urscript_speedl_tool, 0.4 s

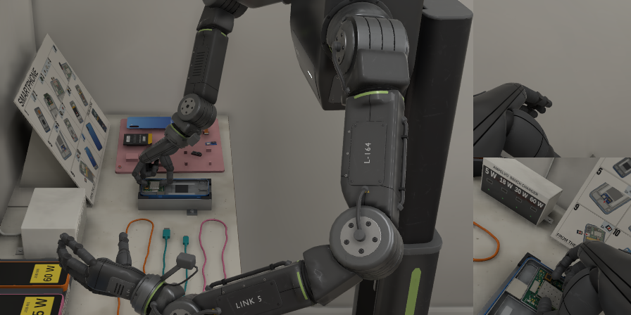R -163 936 1567, -1 97 -23, -100 -2 -5, 16, tips 15 20 91, 14 59 92, 5 37 57, -9 35 51, -18 34 46. L -204 722 1040, -43 -17 89, 86 23 46, 81, tips 13 10 103, 18 -89 104, 3 -89 105, -11 -90 102, -24 -88 86. Base. Camera 971, 1 48 88, 100 -3 0

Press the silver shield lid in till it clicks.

speedl(in_tool([-0.005, -0.005, -0.023, 0.02, -0.14, 0.00]), a=5) # right
rq_move(211) # right
set_thumb([0.000, 0.002, 0.000]) # right
set_index([0.000, -0.001, -0.003]) # right
set_middle([0.000, -0.003, 0.010]) # right
set_ring([0.000, 0.000, 0.005]) # right
set_little([-0.001, 0.000, 0.003]) # right
speedl(in_tool([0.000, 0.000, 0.000, 0.00, 0.00, 0.00]), a=5) # left
rq_move(0) # left
set_thumb([0.000, 0.000, 0.000]) # left
set_index([0.000, 0.000, 0.000]) # left
set_middle([0.000, 0.000, 0.000]) # left
set_ring([0.000, 0.000, 0.000]) # left
set_little([0.000, 0.000, 0.000]) # left
set_base([0.000, 0.000, 0.000])
